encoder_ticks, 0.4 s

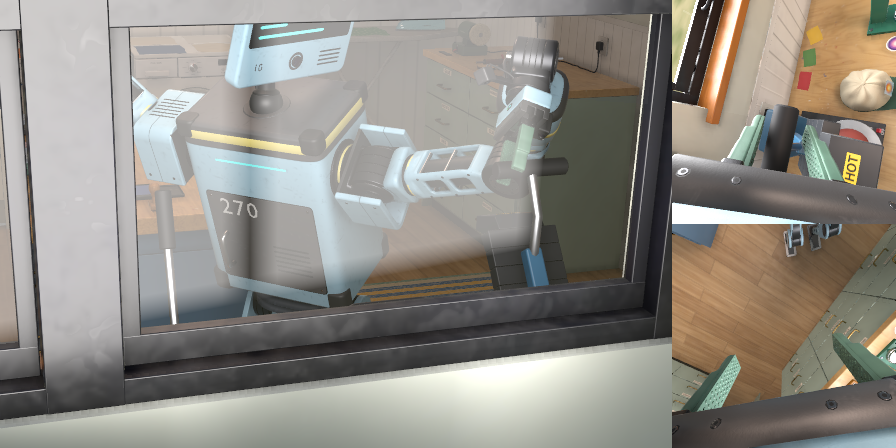R joints -4 136 59 101 -43 102 -131, 370 -252 1306, 0 0 -100, 0 100 0, 110. L joints 151 74 -78 64 -100 97 -66, 460 666 1368, 69 10 -71, -55 -57 -61, 46. Torso joints 460. Camera 2074 1182 1831, -85 -43 -32, -46 89 2
2008,3599,2719,3199,1560,3205,561,110,3764,2887,1163,2780,905,3150,1299,46,460

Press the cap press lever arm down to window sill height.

2008,3599,2719,3200,1560,3205,561,110,3741,2890,1159,2778,912,3124,1296,44,460
